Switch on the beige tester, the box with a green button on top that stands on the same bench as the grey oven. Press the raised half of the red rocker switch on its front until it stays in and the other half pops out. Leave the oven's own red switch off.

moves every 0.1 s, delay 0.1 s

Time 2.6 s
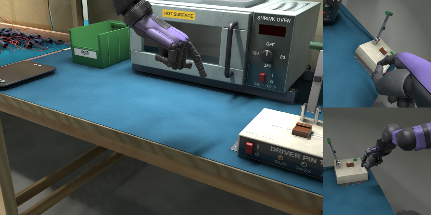C524 R507567439509600499596491472000t533578595i529611616m505529574r492526569l481529565e407504409

R508517457500486495500
R509518458501486495500
R510520458501486494500
R512521459500486494500
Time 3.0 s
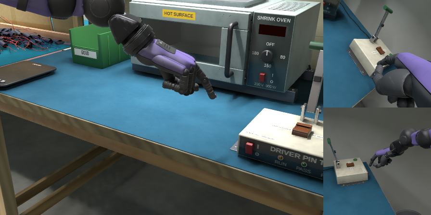C524 R511575418516599502599484495000t533578595i529611616m505529574r492526569l481529565e397504406

R514521460500486495500
R516522460500486495500
R517523461500486495500
R516521467500487495500
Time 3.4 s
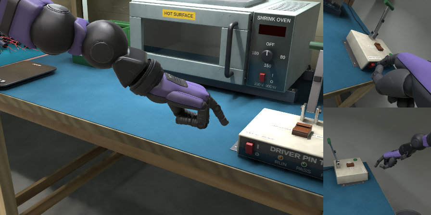C524 R517584402522597504597478513000t533578595i529611616m505529574r492526569l481529565e406504405

R513517474500490496500
R508511484500493498500
R503505493
hold
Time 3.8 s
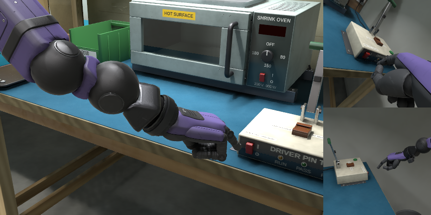C524 R523591391527596508592472529000t533578595i529611616m505529574r492526569l481529565e424501394

hold
hold
R505506507
R509512514
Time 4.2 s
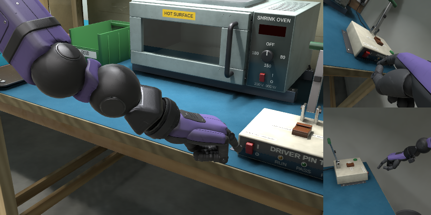C524 R523591391527596508592472529000t533578595i529611616m505529574r492526569l481529565e425500394

R513511517
R511508516
R509505514
R507502511
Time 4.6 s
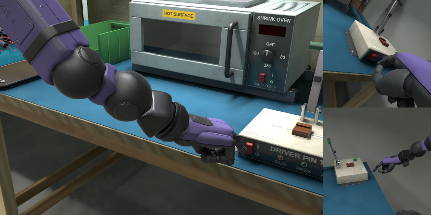C524 R527596397527596508592472529000t533578595i529611616m505529574r492526569l481529565e432498394

R505500508
R504499506
R503499505
R504498505
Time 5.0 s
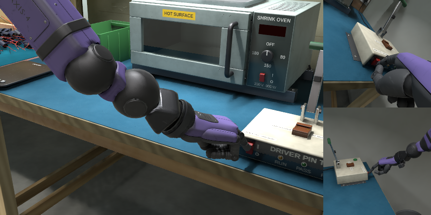C524 R529596401526596508592472529000t533578595i529610616m505529574r492526569l481529565e435498395

R504497506
R504497506
R503498505i502504498
hold
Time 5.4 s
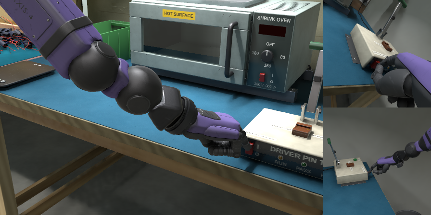C524 R531595402527596508592472528000t533578595i527606618m505529574r492526569l481529565e434498396

Ri504506497
hold
R500499501i505507497
R496498496i505507497
R491497489i505508497
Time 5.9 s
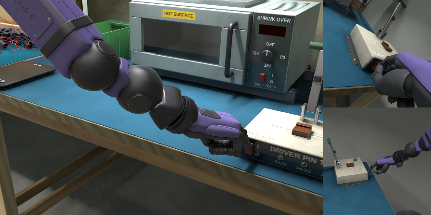C524 R531595402527596508592472528000t533578595i527605617m505529574r492526569l481529565e434498396

R484495479i503507497
R479492472i499500500
R476490471i497497501
R477489473i497497502
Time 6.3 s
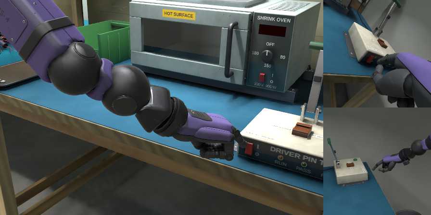C524 R525592394527596508592472529000t533578595i532614614m505529574r492526569l481529565e426500395

R481490479
R487492485
R493496493i500499500
hold
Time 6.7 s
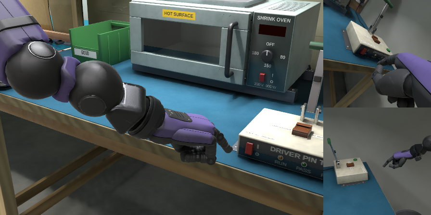C524 R516588385527596508592472529000t533578595i529611616m505529574r492526569l481529565e418502395

R500500500
hold
hold
hold
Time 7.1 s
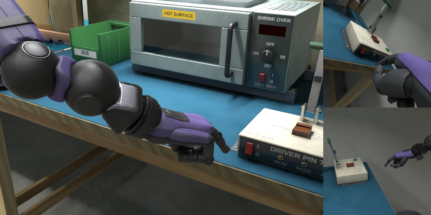C524 R516588384527596508592472529000t533578595i529610616m505529574r492526569l481529565e418502395

hold
hold
hold
hold
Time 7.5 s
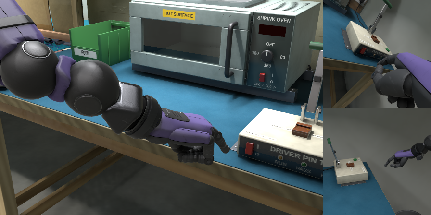C524 R516588384527596508592472529000t533578595i529610616m505529574r492526569l481529565e418502395

hold
hold
hold
hold
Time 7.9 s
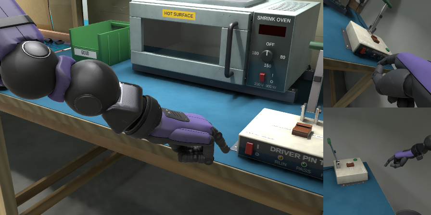C524 R516588384527596508592472529000t533578595i529610616m505529574r492526569l481529565e418502395

done
